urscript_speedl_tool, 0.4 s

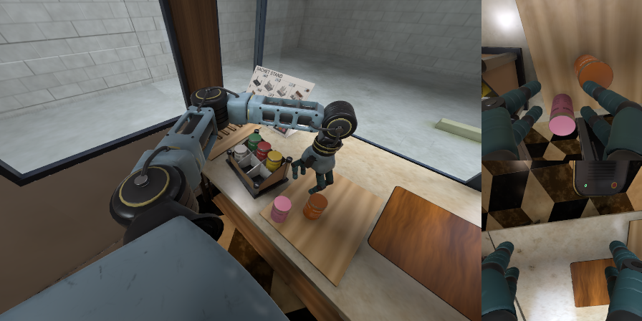R 426 228 -184, 0 100 0, -57 0 82, 112, tips 19 -66 131, 19 66 131, -19 66 131, -19 -66 131. L 214 412 319, -2 100 0, 53 1 -85, 49, tips 19 33 131, 19 -33 131, -19 -33 131, -19 33 131. Base. Head 55 45. Camera 562, 0 71 71, 100 0 0

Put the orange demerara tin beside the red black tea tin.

speedl(in_tool([0.000, -0.002, 0.001, 0.00, 0.00, 0.00]), a=5) # right
rq_move(0) # right
set_thumb([0.000, 0.000, 0.000]) # right
set_index([0.000, 0.000, 0.000]) # right
set_middle([0.000, 0.000, 0.000]) # right
set_ring([0.000, 0.000, 0.000]) # right
speedl(in_tool([0.020, 0.083, 0.061, 0.00, 0.02, -0.02]), a=5) # left
rq_move(142) # left
set_thumb([0.000, 0.000, 0.000]) # left
set_index([0.000, 0.000, 0.000]) # left
set_middle([0.000, 0.000, 0.000]) # left
set_ring([0.000, 0.000, 0.000]) # left
set_base([0.000, 0.000, 0.000])
set_head([0.00, 0.00])
